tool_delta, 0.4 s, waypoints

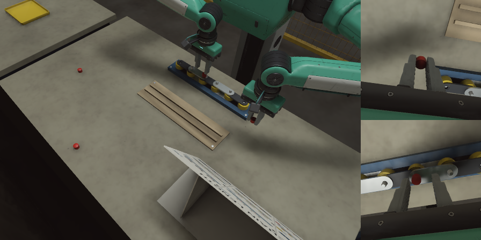R 98 651 744, -2 100 0, -73 -1 68, 36. L 247 634 487, 0 100 0, -73 0 68, 17. Base. Camera 742, 2 80 60, 100 -2 0

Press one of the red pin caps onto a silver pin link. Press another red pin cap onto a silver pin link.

R571603483500500500500 L430613504499499500492 B500500500
